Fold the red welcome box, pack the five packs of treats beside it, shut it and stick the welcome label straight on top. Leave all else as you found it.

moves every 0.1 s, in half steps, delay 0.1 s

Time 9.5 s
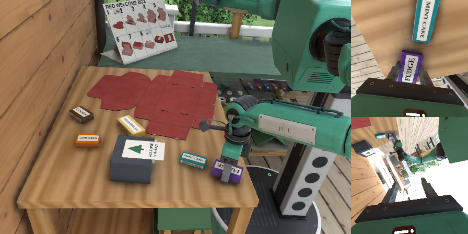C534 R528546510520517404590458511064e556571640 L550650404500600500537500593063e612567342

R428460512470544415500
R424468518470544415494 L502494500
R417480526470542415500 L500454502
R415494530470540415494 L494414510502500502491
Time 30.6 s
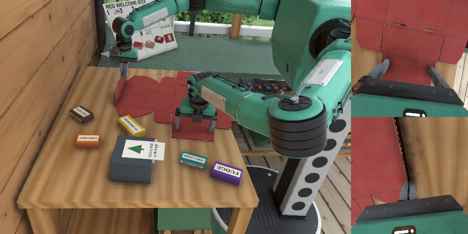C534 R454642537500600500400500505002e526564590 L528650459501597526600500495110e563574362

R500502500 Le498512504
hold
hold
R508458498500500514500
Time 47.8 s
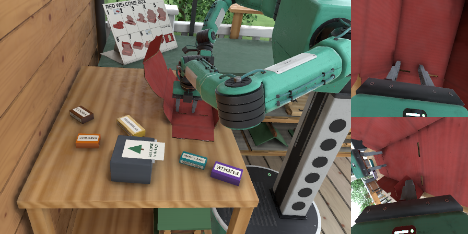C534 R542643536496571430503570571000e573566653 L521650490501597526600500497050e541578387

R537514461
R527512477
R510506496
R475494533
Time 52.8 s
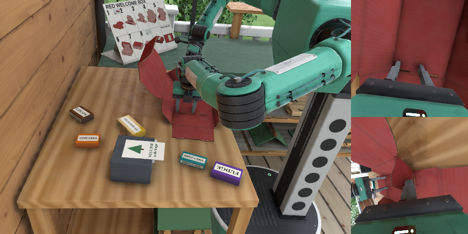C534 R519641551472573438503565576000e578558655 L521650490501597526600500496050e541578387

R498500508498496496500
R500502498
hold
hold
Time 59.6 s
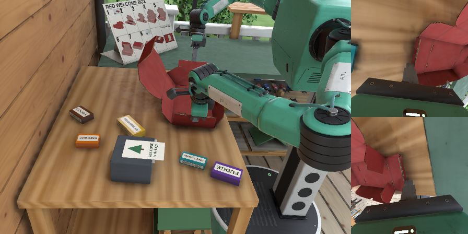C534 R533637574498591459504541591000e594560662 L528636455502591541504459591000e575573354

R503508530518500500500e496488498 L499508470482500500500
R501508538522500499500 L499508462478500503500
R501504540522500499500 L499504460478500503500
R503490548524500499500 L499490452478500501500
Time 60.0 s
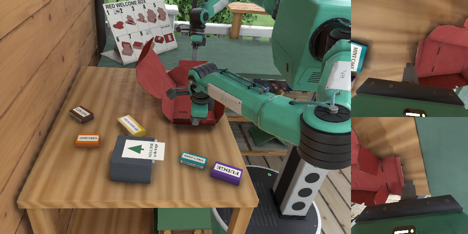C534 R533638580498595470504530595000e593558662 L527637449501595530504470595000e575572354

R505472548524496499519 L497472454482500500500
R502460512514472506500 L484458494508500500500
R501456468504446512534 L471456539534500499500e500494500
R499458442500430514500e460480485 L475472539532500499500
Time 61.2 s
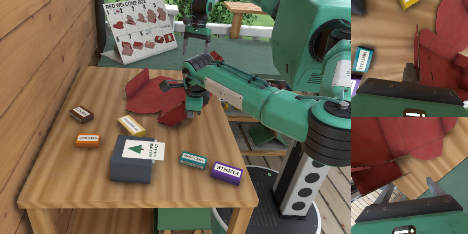C534 R531623559498598481409506540102e569549649 L522628448501593537504462593000e576569353

R494508432500436518500e441494457
R497504456500460512500
R500502484
hold
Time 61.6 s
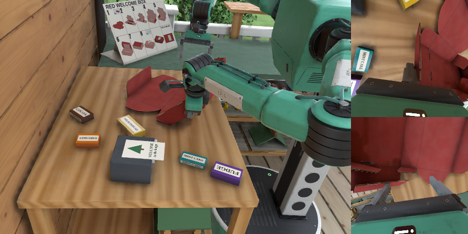C534 R529624547495598480400496504110e561548643 L522629448501593538504462593000e576569353

R502502502498502500500
hold
R502500502
R504498514
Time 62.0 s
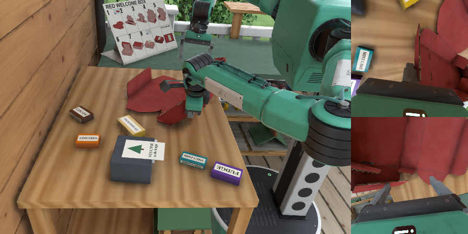C534 R529624547495598479400496504110e561548643 L522628448501593538504462593000e576569353

R507494530
R511496540
R515498542 L502500498
R521504539 L496500486
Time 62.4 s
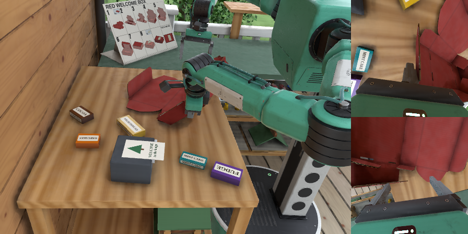C534 R531623553495598479400496504110e569549649 L522628448501593538504462593000e577569353

R525508539 L491502474
R529512537 L487502464
R531514537 L485500462
R533514547 L483500460
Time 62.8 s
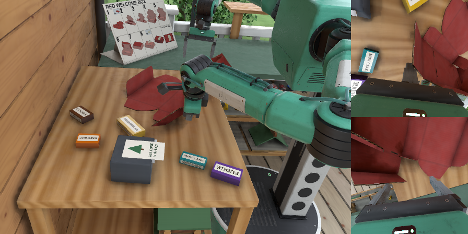C534 R536624561495598479400496505110e579552655 L520628443501593537504463593000e580569351

R531502555502500500500 L483500458
R525456541e563496526 L487500464
R516408520e542476515 L491500472
R510384504e522466503 L496502482
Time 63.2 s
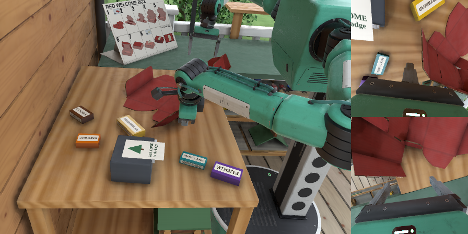C534 R541619570495598479400496504110e591552661 L517628435501593538504462593000e583568350

R512386494502502498489
R513404460504506490500
R512430424504512484478
R509464394506516480500e380428429
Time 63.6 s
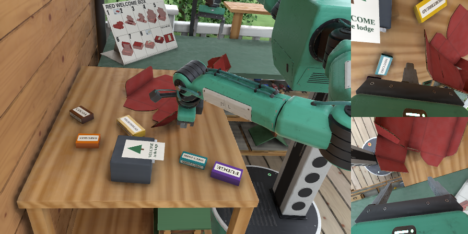C534 R543597566499598481400500507089e584543656 L516628434501593537504463593000e583569350

R509488382505518478488e374430411
R511500378505518476500e375438397
R511502378505518476487e385450389
R511502380505518478500e397462387
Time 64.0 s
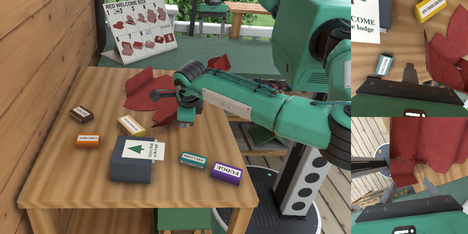C534 R545594542512598485403515521065e559529636 L516628434501593537504463593000e583569350

R511500378505518478488e407472382
R511500378505518478500e417480380
R509500386503516478500e431488386
R506500426502510486500
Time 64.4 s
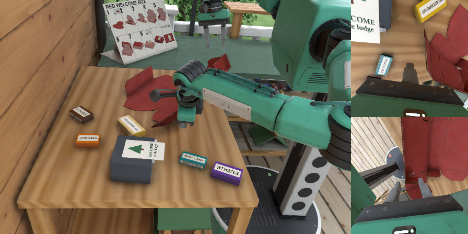C534 R546594517526596488410528534050e542524611 L516628433501593537504463593000e583568350

R505502472
R504502500498502500500
hold
hold
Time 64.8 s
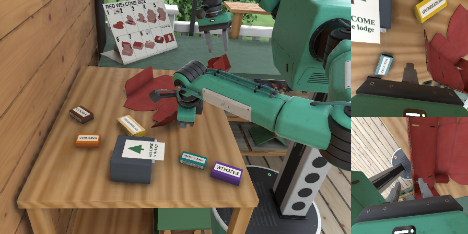C534 R547594511529595488413532537050e540524607 L516628434501593537504463593000e583568350

hold
R496522500496504494494
R492544498494510486487
R494556498494510484500
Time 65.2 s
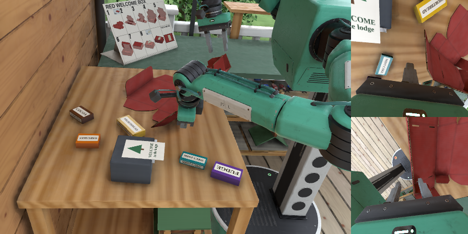C534 R546597510532594486414535538037e539529608 L516628433501593537504463593000e583568350

R502556494494508488493
R512554492494504490500e488538500
R516550492
R512532496498500496500
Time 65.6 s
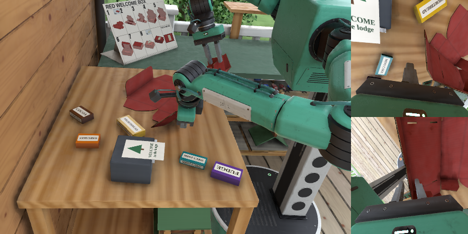C534 R547608509539590480420544541030e536537608 L516628433501593537504463593000e583569350

hold
hold
R502500502500500502470
hold
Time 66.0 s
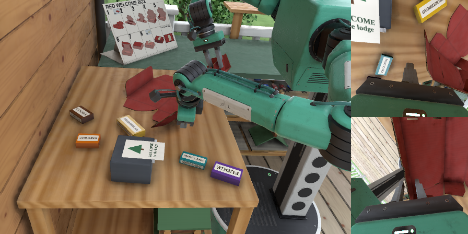C534 R548611509540589480420545540026e536538608 L516628433501593537504463593000e583569350

hold
hold
hold
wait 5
R520512494504500512500 L496502490
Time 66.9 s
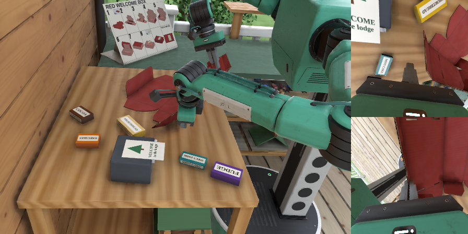C534 R548611509540590480420544540003e536538608 L516628433501593537504463593000e583569350

R538522485511498524500 L492500482
R546530481515498530500 L496500484
R540532483515498530500
R534536493513494530500e494446422
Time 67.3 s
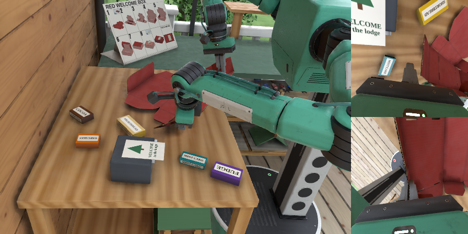C534 R555616505522597489413524543003e534529596 L515628431501593538504462593000e584569349

R528536499513492530500e498450418
R524538503513490530500
R520540508513490528500
R514540514509488524500
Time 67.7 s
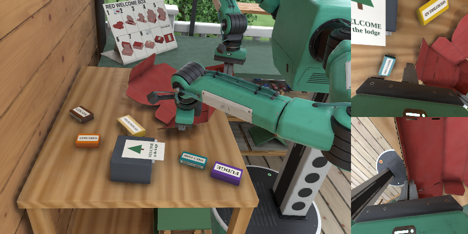C534 R560624506501600499408501538003e533520580 L515628431501593537504463593000e584569350

R508540520508488520500
R505538524506486518500
R501538526504486516500
R495536530504486512500
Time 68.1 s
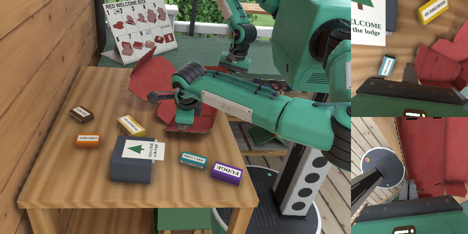C534 R560633511486599504405486527003e532520571 L515628431501593537504463593000e584569350

R491534532502484510500e498508494 L502500504
R489532532502484510500e496508500 L508500518
R489526530502486510500e496508506 L515500534
R487516530502488506500e498504520 L519502542
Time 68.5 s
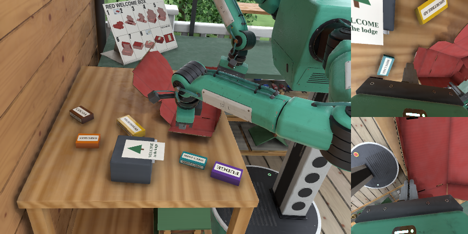C534 R558638516480598503404480518003e532522571 L516628434501593537504462593000e583569350

R485506530500488502500e505494534 L519502544
R485502530500488500500 L519500542
R487502526500490500500 L519500542
R489500520500492500500 L519500542
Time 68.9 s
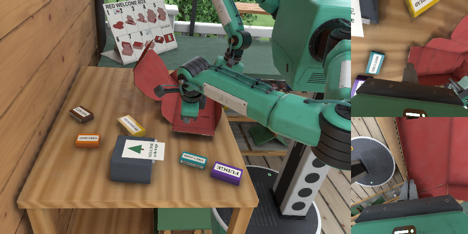C534 R555639522479598502403479509003e533521578 L520628442501593537504463593000e579569352

R488500516500492500500 L519502540
R492502512 L513500526
R496504508500498500500
hold
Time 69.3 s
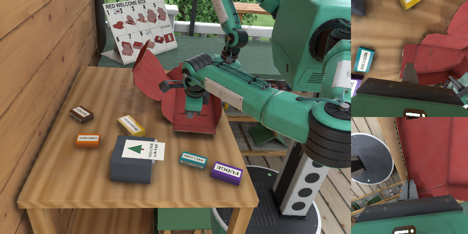C534 R553639524479598501402479505003e534520582 L522628448501593537504463593000e577570353

hold
R502502502 L502502500
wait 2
R502502502500500500500
L502500502
L502500504e496494502
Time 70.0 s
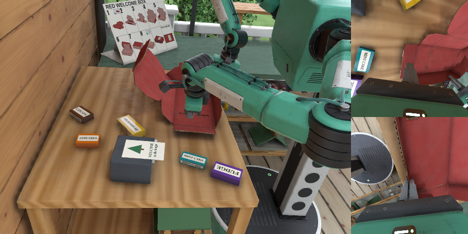C534 R553639525479598501402479505003e534520582 L522628448501593537504463593000e577570353

Le496494502
L502500502
hold
hold
R504498502500500502533
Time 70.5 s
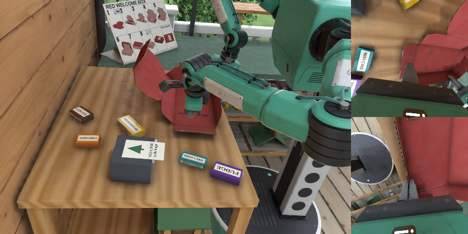C534 R553639525479598501402479505003e533520582 L522628448501593537504463593000e577569353

R508490502500498502540
R518452506502498496536
R520418511502500488536
R485424532492500488500
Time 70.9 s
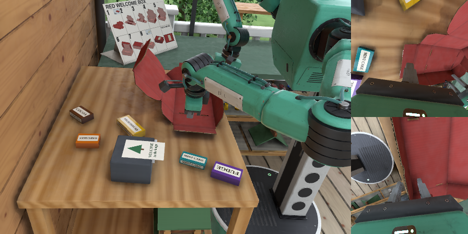C534 R555632525481598501402481504057e539511586 L522628448501593537504462593000e577569353

R443456555482498490522
R414482572478498493500e568526672
R404492572480498494521e562580677
R404494570482498494500e562622671
